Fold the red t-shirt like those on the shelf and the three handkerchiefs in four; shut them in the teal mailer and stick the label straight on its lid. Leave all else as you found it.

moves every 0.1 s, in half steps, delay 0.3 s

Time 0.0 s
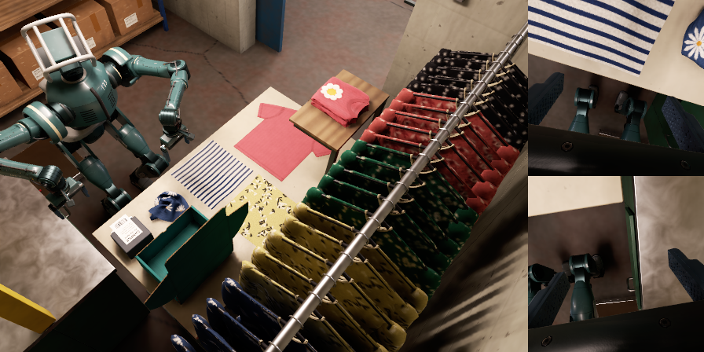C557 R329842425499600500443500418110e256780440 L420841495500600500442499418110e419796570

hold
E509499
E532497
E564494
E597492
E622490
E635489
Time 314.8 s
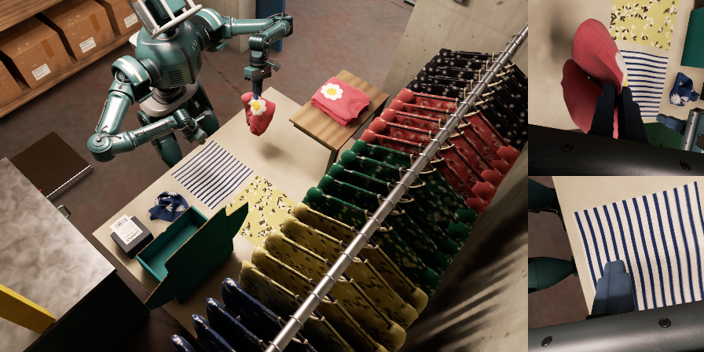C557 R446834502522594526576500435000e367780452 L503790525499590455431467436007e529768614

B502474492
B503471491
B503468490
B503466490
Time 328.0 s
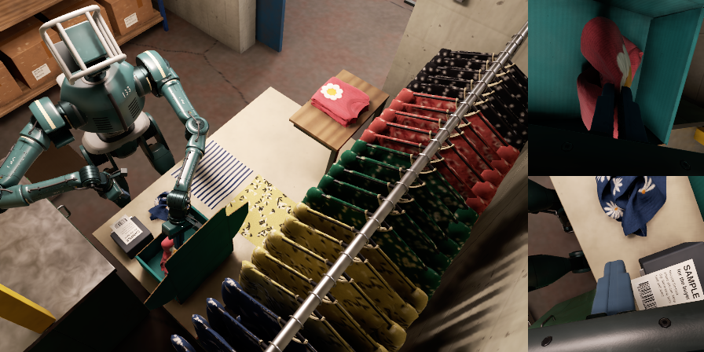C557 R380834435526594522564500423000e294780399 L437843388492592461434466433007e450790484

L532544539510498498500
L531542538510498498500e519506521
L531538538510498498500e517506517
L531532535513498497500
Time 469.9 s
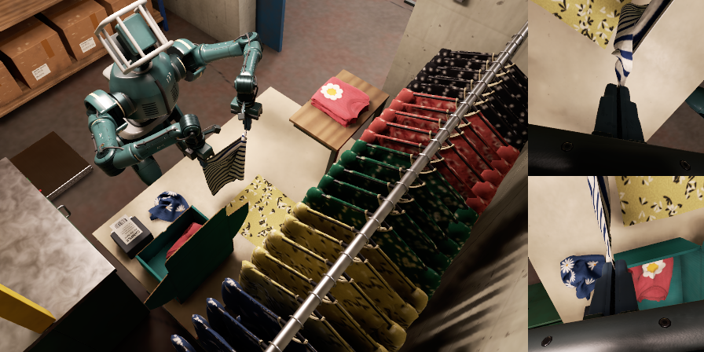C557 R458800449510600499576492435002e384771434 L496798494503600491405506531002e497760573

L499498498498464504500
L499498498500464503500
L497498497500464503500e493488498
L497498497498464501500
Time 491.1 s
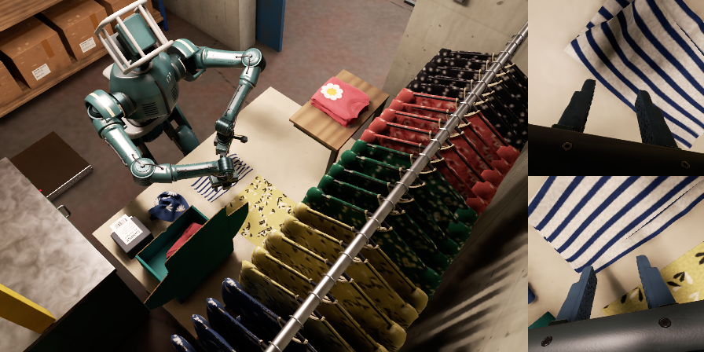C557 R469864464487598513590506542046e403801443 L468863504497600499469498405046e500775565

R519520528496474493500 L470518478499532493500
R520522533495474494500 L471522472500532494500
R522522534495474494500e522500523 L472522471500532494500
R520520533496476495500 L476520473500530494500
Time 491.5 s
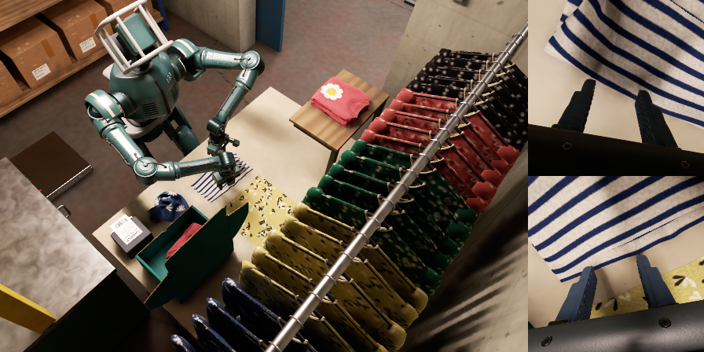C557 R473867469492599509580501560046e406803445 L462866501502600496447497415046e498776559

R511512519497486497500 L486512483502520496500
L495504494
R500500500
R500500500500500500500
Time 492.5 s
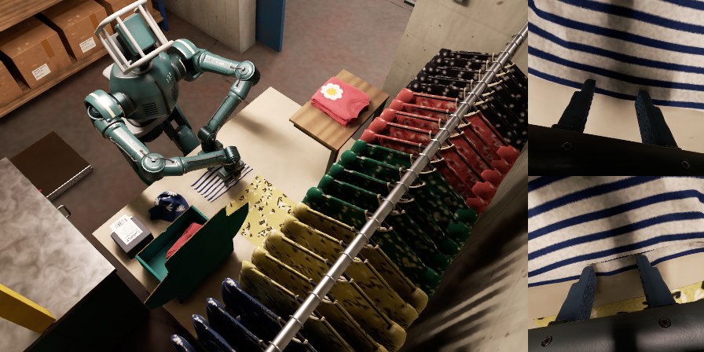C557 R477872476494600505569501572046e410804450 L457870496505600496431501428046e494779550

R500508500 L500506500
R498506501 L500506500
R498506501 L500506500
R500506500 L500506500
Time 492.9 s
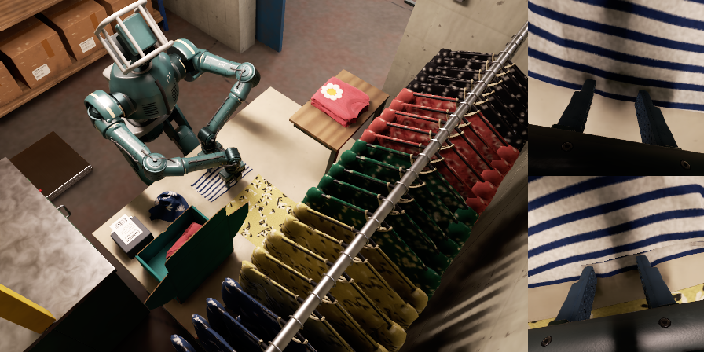C557 R478874476495600504569501572046e411805451 L456873496505600495431500428046e494780550

R500506500 L500506500
R500506500 L502506499
R500508500 L502506499
R500508500
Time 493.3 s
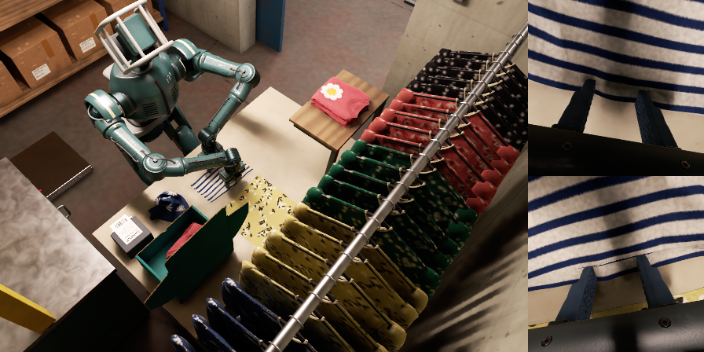C557 R478876476495600504569501572046e411806451 L456874496505600495431500428046e494781550

L500506500
hold
R500508500501500502494 L500506500500500500494
hold
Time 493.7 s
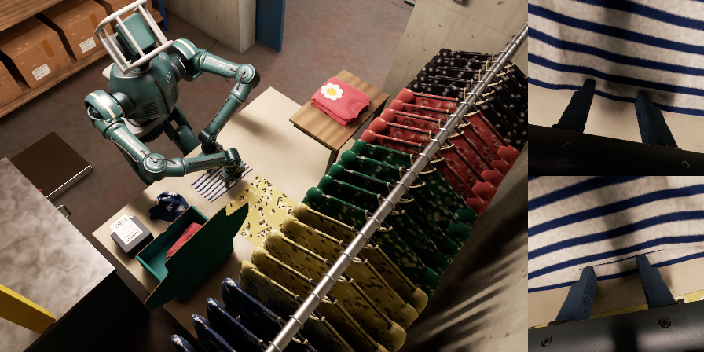C557 R478876476495600504569501572046e411806451 L456875496505600495431500428046e494782550

hold
R498506501500500500500
R498506501500500500494 L502506499502500499494
hold
hold
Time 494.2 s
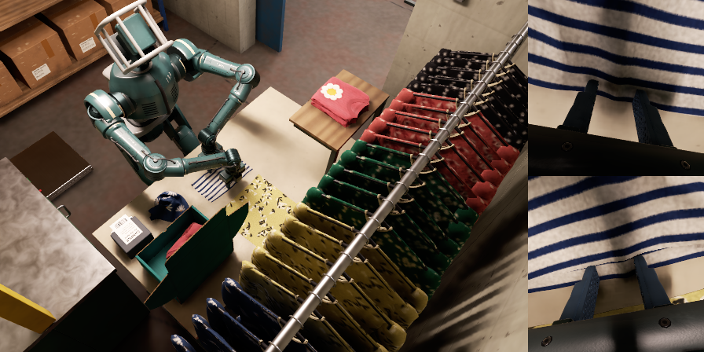C557 R478876476495600504569501572040e411806451 L456875496505600495431499428040e494782550

hold
R499508498501500502494 L501506502500500500494
hold
R500506500
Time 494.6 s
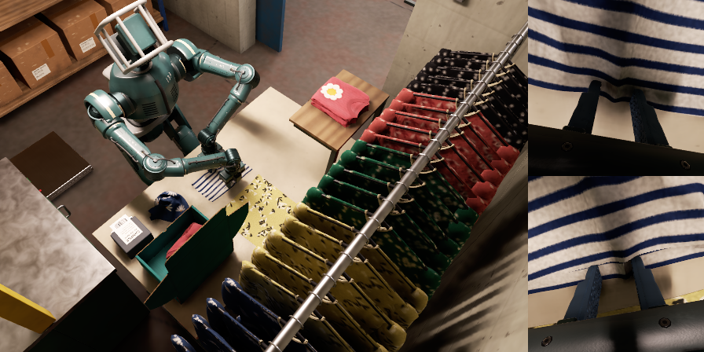C557 R478876476495600504569500572034e411806451 L456875496505600495431500428034e494782549

hold
R500508500500500500494 L501506502502500499494
hold
hold
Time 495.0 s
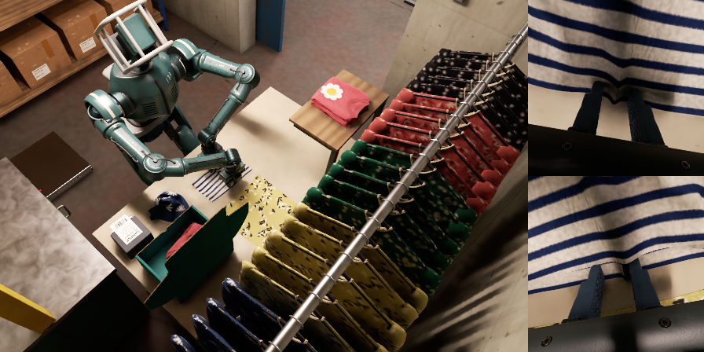C557 R478876476495600504569500572028e411806451 L456875496505600495431500428028e494782549

hold
R499506498501500502494 L503506500501500502494
hold
hold
R500508500500500500500
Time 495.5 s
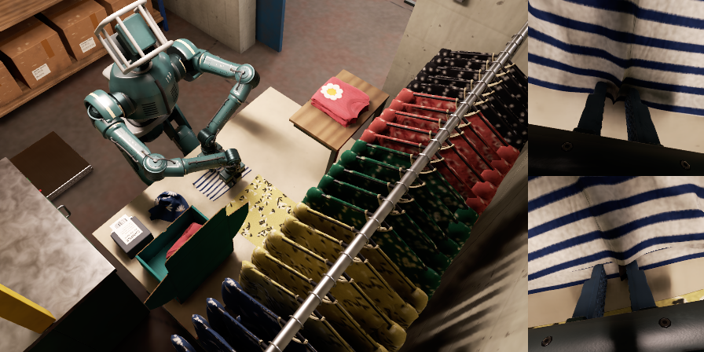C557 R478876476495600504569500572019e411806451 L456875496505600495431500428019e494782549

R500508500500500500493 L501506502502500499494
hold
hold
hold
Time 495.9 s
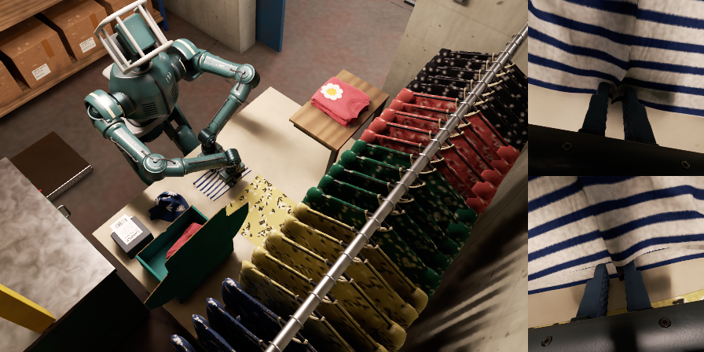C557 R478876476495600504569500572012e411806451 L456875496505600495430500428012e494782549

R499506498500500500494 L503506503500500500494
R499506498500500500494 L503506503500500500494
hold
R499508498
hold
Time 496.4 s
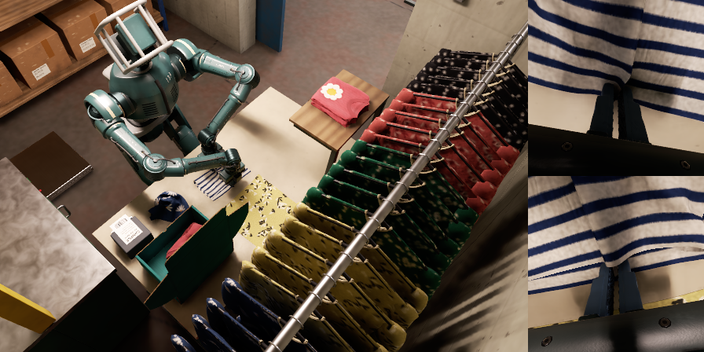C557 R478876476495600504569500572002e411806451 L456875496505600495431500428004e494782550

hold
hold
hold
R499506498
hold
hold
R499508498
hold
hold
hold
hold
hold
hold
R499506498
hold
hold
R499508498
hold
hold
hold
hold
hold
hold
hold
R499506498
hold
hold
R499508498
hold
hold
hold
hold
hold
hold
hold
hold
R499506498
hold
R499508498
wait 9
R499506498
hold
R499508498
hold
hold
R500500497500500503500 L501500502502498499500
R502492496501500504500 L501492502
R502480496 L500480500500498500500
R500468500 L500470500
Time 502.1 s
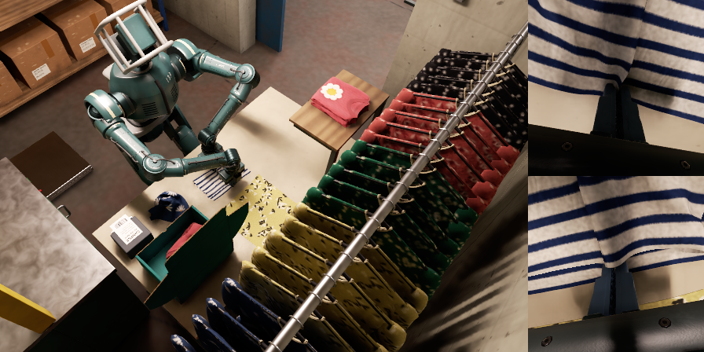C557 R478876476495600504569501572002e411806451 L456875496505600495431500428003e494782549

R498462501 L500464500
R500460500 L500460500
R499458498 L500458500
R500458500 L502456499
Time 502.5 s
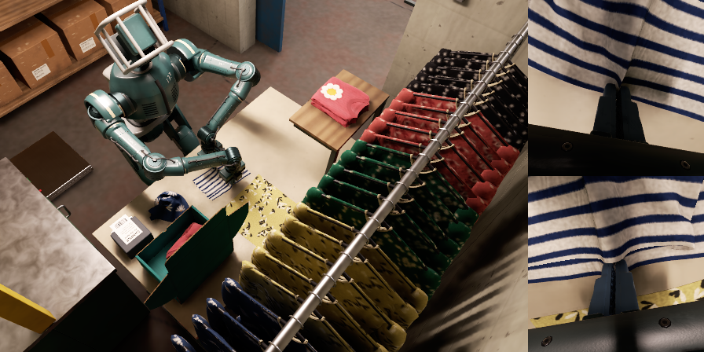C557 R478870476494600505569501572002e411804451 L456869496505600495432500427003e495778551

R500456500 L500456500e497474508
R500454500 L500456500e495470510
R500454500 L499456498
R500456500e497472497 L500456500
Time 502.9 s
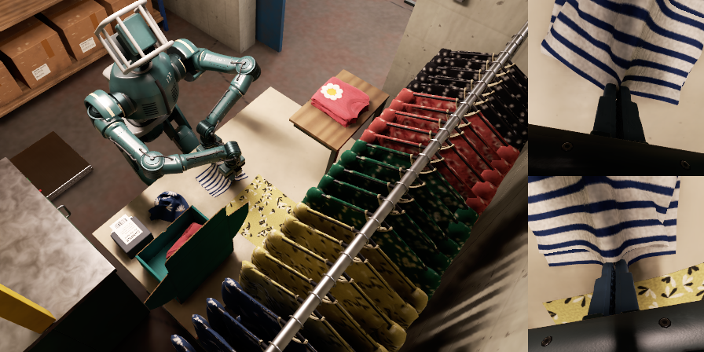C557 R478861476494600505569501572002e411799450 L456859496505600495432500427003e495773554

R500456500500498500500 L500456500
R499458498500500500500 L501458502500502500500
R495470494502512499500 L505470503502512499500
R490484488502526499500 L510484505503524497500
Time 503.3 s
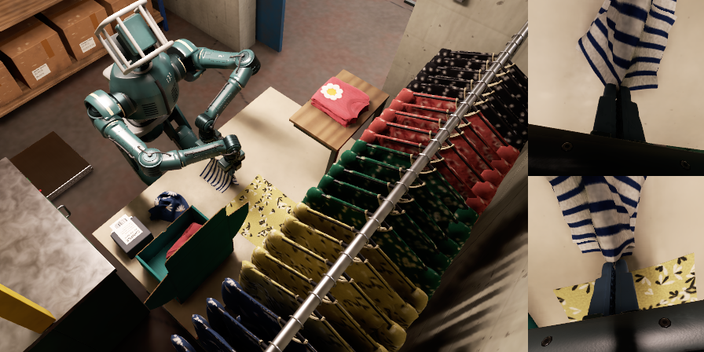C557 R478851475494600505569501572002e410793449 L456849496505600495432500427003e494767556

R488490486502530499500 L511490504502530499500
R488490486502530499500 L512490505502532499500
R488490486502530499500 L512490505503532497500
R485490486503530497500 L513490502502530496500
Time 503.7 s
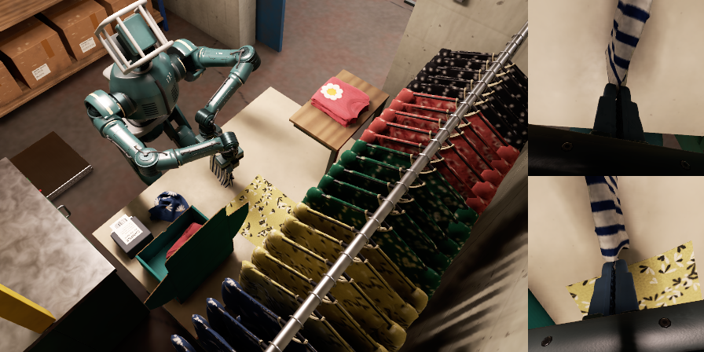C557 R476846473496600507579499561002e408792446 L458844497506600495421502438003e495766559

R485490486503530497500 L514490501500530497500e503494513
R485490489502530499500 L515490503500530497500e505494515
R485490492502530499500 L515490503500530497500e505496515
R485490492502532499500 L514490501500530497500
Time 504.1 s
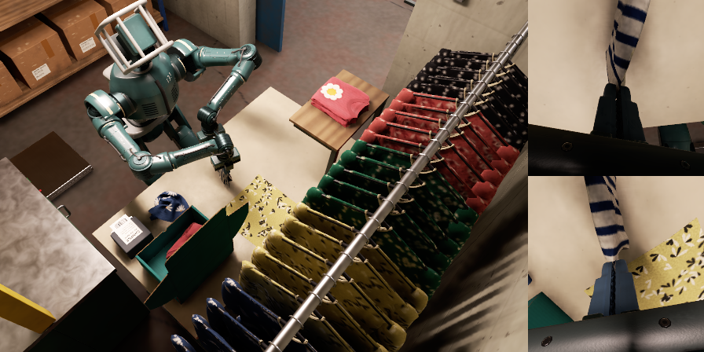C557 R473843470499600509591497541002e403791442 L461842498507600495409504459003e496766562

R485490492502530499500e476488484 L514490498500530497500
R485490492500530497500 L514490498500530497500
R483490493500530497500 L516490497500530497500
R483488496502530496500 L516490497500530497500
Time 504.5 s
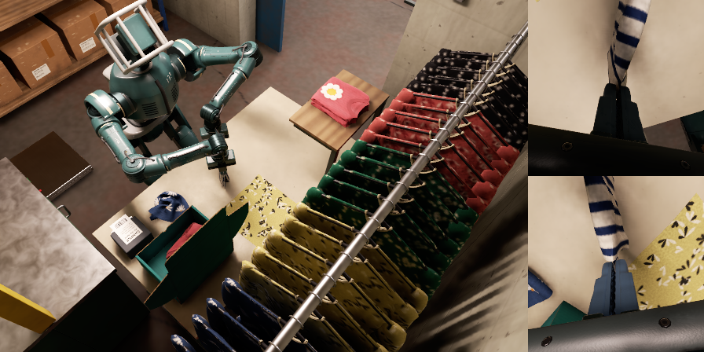C557 R470841469503600509598495519002e398789438 L464840498508599493402506481003e497766565

R485490495502530496500 L516490497500530497500
R485490495502530499500 L516490494499530498500
R485490497502530499500 L516490494499530498500e504498510
R483490499500530497500 L516490494497530497500
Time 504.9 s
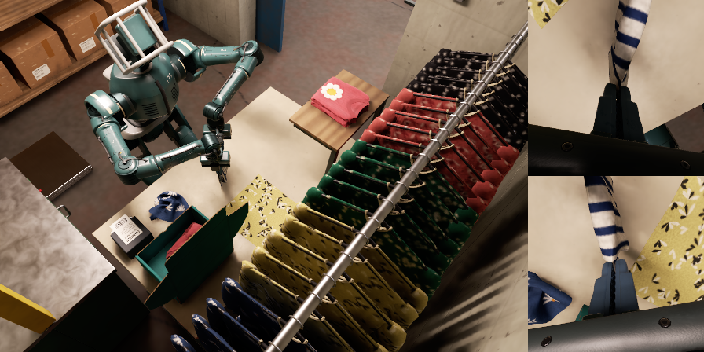C557 R467839467508599509600493495002e393788435 L468837497508599492400508504003e498767567

R483490499499530498500 L515490493499530496500
R484490500499530498500 L515490490500530497500
R486490502500530497500 L515490490499530498500
R486490502500530497500 L515490490499530498500
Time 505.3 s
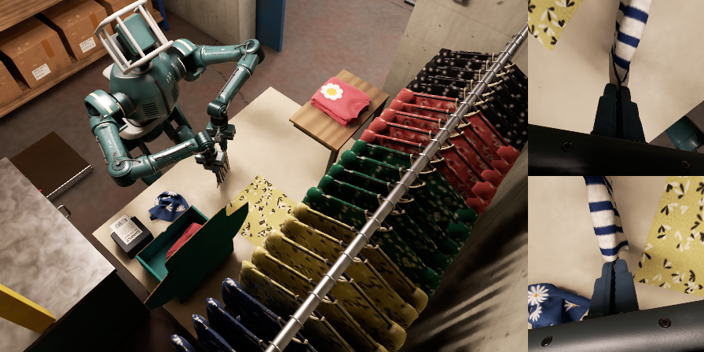C557 R463836467511599507596491472002e389787433 L471835496507599489404510527003e499767569

R486488502500530497500 L514490488497530497500
R486490502499530496500 L512490487497532497500
R485490505497530497500 L512490487499532498500
R488490505499528498500 L511490488499528498500e501500502
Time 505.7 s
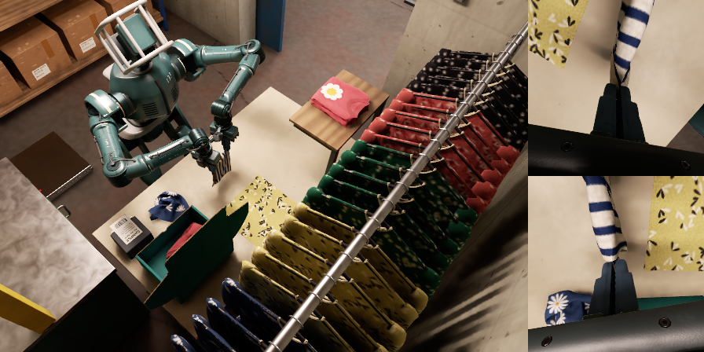C557 R460834467514599503587489451002e386785431 L474833493506599486413512548003e499768570

R493494504500516500500 L508494493497516500500e500496503
R496500501500506500500 L503498497
L500500500500500500500
hold
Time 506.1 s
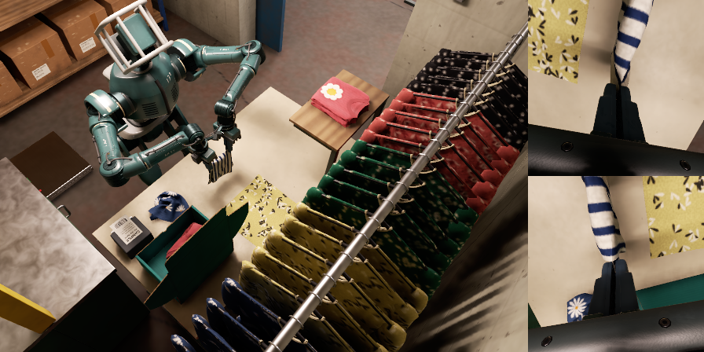C557 R457832468516599499576487436002e384784431 L477831491504599484424514564003e500769571

hold
hold
hold
hold
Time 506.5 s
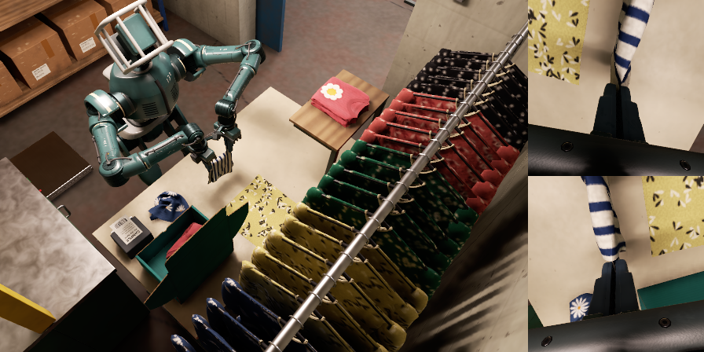C557 R457832468516599499575487435002e384784431 L477831491504599484424514564003e500769571

hold
R500494500e501490502 L500496500
R500482500e500476500 L500482500e500484500
R500466500e500464500 L500466500e500468500
R500454500e500456500 L500454500e500458500
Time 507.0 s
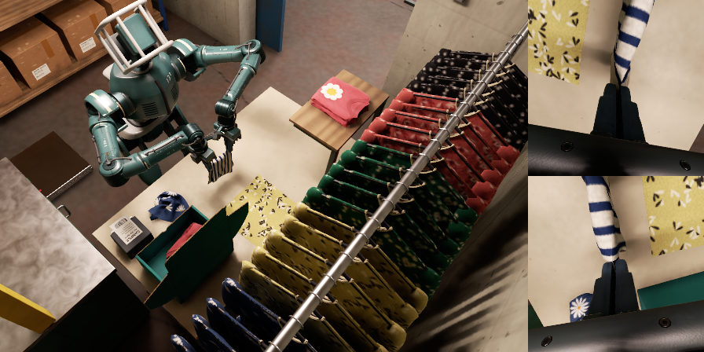C557 R457832468516599499575487436002e384783431 L477831491504599484424514564003e500768571

R502446499e500452500 L500448500e500454500
R502450499e500452500 L500450500e500454500
R500456500e500454500 L500456500e500454500
R500466500e500460500 L500466500e500458500
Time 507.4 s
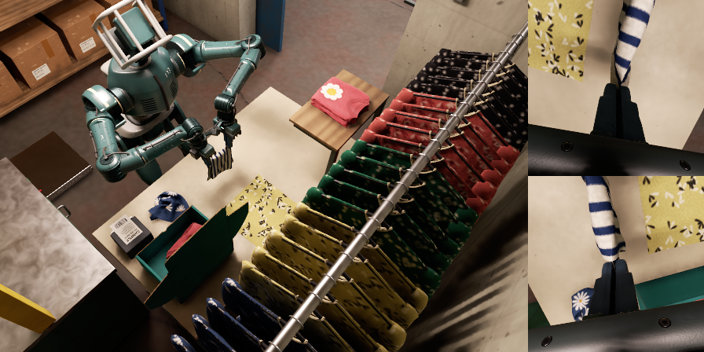C557 R457822468516599499575487436002e384774431 L476821491504599483424514564003e500760571

R500480500e500474500 L500482500e502472499
hold
hold
hold
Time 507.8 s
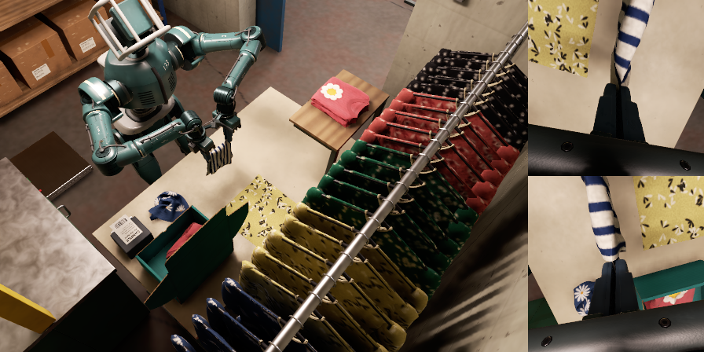C557 R457815468516599499575487436002e384765431 L477813491504599483424514564003e500751571

hold
hold
B500499500
B501495498
B501490496
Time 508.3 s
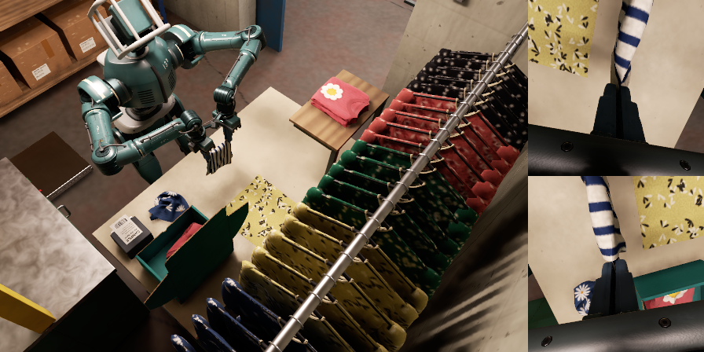C557 R457815468516599499575487436002e384765431 L477814491504599484424514564003e500751571

B502484495
B502479493
B503474491
B503470490
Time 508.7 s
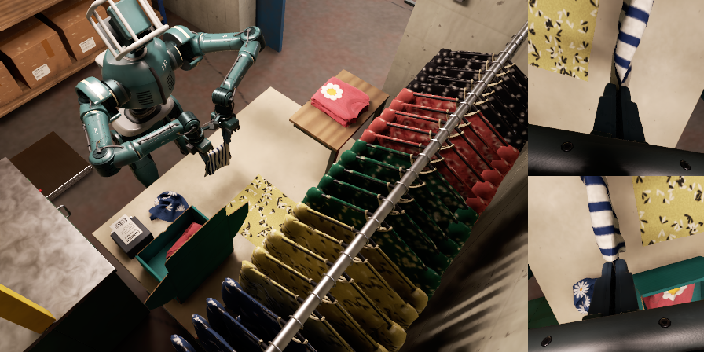C557 R454815464516599499575487435002e380765427 L474813487504599483425514564003e498751566

B503467489
B503466488
B504465488
B504465488
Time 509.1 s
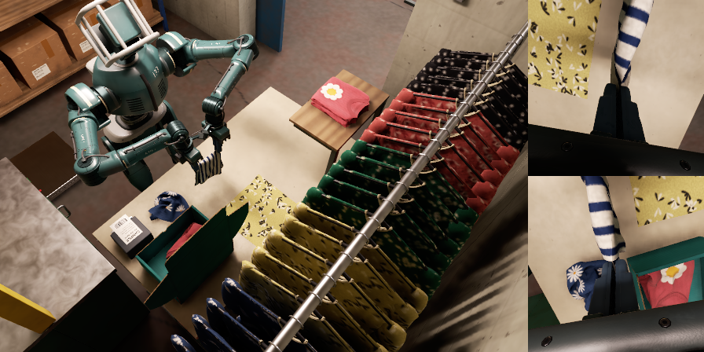C557 R444815451516599498573487433002e369765417 L464814474503599483427514567003e491751552

B504467489
B503469489
B503472490
B502476492
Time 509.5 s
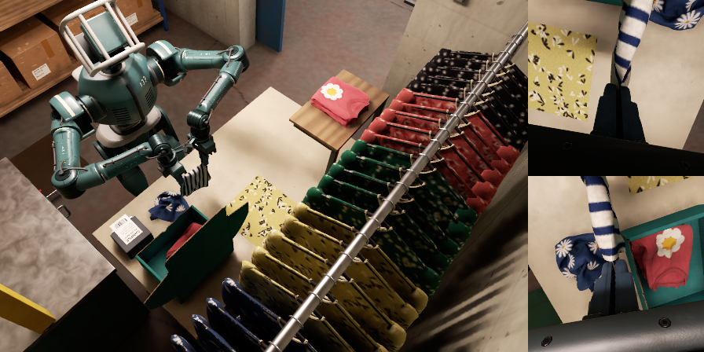C557 R431815436516599498570487430002e356765405 L452814458503599483429514569003e482751536

B502481494
B501486495
B501492497
hold
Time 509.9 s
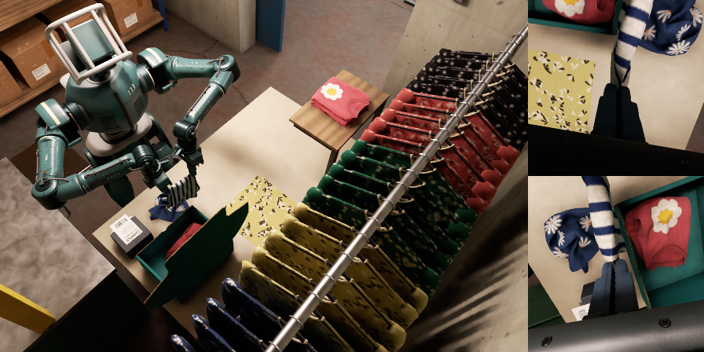C557 R422815426516599498568487428002e345765397 L443813447502599483431514571003e475751524

hold
hold
hold
hold
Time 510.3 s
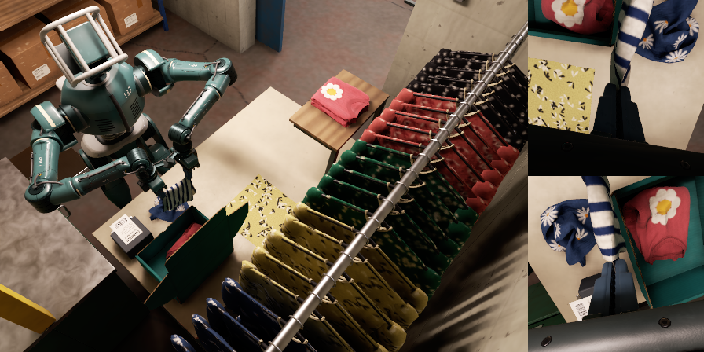C557 R420815424516599497568487428002e343765395 L442814445502599483431514571003e474751522

hold
R505498477497498497500 L503498479497498497500
R507496454494498495500 L506496456494498495500
R507496443496498493500 L505496445494498495500
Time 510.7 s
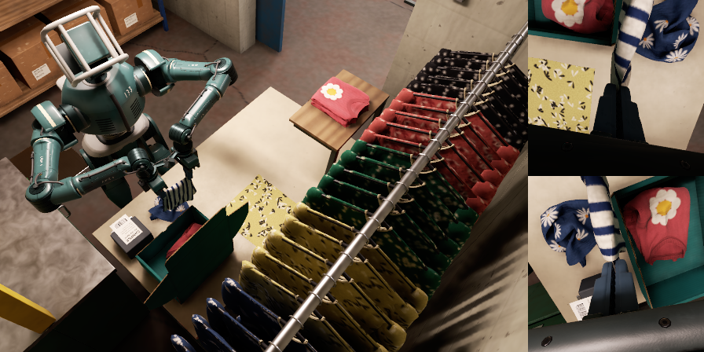C557 R420815424516599497568487428002e343765395 L442813445502599483431514571003e474751522

R508496445494496492500 L507496446494498495500
R509496446493496493500 L507496449493498493500
R511496447493498493500 L508496450493498493500
R509496446493498493500 L508496447493498493500
